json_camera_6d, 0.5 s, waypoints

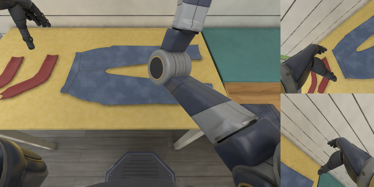R 125 -409 406, 11 9 99, -14 -98 10, 96, tips 15 -12 123, 21 106 124, 4 106 125, -13 107 122, -28 104 102. L -326 -193 413, 0 53 85, 0 85 -53, 96, tips 15 12 123, 21 -106 124, 4 -106 125, -13 -107 122, -28 -104 102. Base. Head 0 58. Camera 1312, 0 -53 -85
{"right": {"position": [0.125, -0.409, 0.406], "rotation": [-0.983, 0.151, 0.100, -0.141, -0.985, 0.102], "gripper": 0.096, "thumb": [0.015, -0.012, 0.123], "index": [0.021, 0.106, 0.124], "middle": [0.004, 0.106, 0.125], "ring": [-0.013, 0.107, 0.122], "little": [-0.028, 0.104, 0.102]}, "left": {"position": [-0.326, -0.193, 0.413], "rotation": [1.000, 0.000, -0.001, 0.000, 0.848, -0.530], "gripper": 0.096, "thumb": [0.015, 0.012, 0.123], "index": [0.021, -0.106, 0.124], "middle": [0.004, -0.106, 0.125], "ring": [-0.013, -0.107, 0.122], "little": [-0.028, -0.104, 0.102]}, "base": [0.000, 0.000, 0.000], "head": [0.000, 1.012]}

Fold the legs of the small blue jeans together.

{"right": {"position": [0.103, -0.451, 0.438], "rotation": [-0.939, 0.315, 0.137, -0.313, -0.949, 0.037], "gripper": 0.096, "thumb": [0.015, -0.012, 0.123], "index": [0.021, 0.106, 0.124], "middle": [0.004, 0.106, 0.125], "ring": [-0.013, 0.107, 0.122], "little": [-0.028, 0.104, 0.102]}, "left": {"position": [-0.326, -0.193, 0.413], "rotation": [1.000, 0.000, -0.001, 0.000, 0.848, -0.530], "gripper": 0.096, "thumb": [0.015, 0.012, 0.123], "index": [0.021, -0.106, 0.124], "middle": [0.004, -0.106, 0.125], "ring": [-0.013, -0.107, 0.122], "little": [-0.028, -0.104, 0.102]}, "base": [0.000, 0.000, 0.001], "head": [-0.002, 1.011]}
